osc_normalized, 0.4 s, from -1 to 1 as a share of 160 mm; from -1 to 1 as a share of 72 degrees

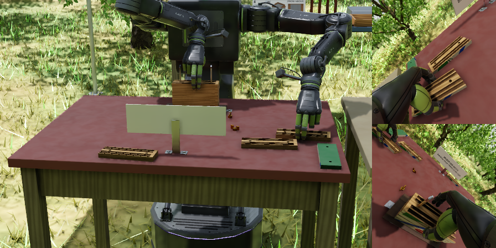R 284 6 109, 0 -3 -100, 100 1 0, 71, tips 15 3 124, 24 89 126, 6 89 126, -10 40 59, -22 39 54. L 534 376 16, -1 -3 -100, -100 9 0, 50, tips 15 -16 124, 24 -81 125, 6 -81 125, -9 -40 63, -21 -39 57. Base. Camera 2212 276 616, -93 -15 -32, -16 99 -2

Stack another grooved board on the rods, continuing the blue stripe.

[-0.004, -0.001, 0.038, 0.000, 0.000, 0.000, -0.44, 0.000, 0.000, 0.000, 0.001, -0.009, 0.001, 0.000, -0.010, 0.001, 0.000, 0.000, 0.000, 0.006, -0.001, 0.007, 0.000, 0.000, 0.000, 0.000, 0.000, 0.000, 0.27, -0.002, 0.018, 0.012, -0.001, 0.004, 0.001, 0.001, 0.004, 0.006, 0.001, 0.001, -0.023, -0.003, -0.002, -0.011, 0.000, 0.000, 0.000]
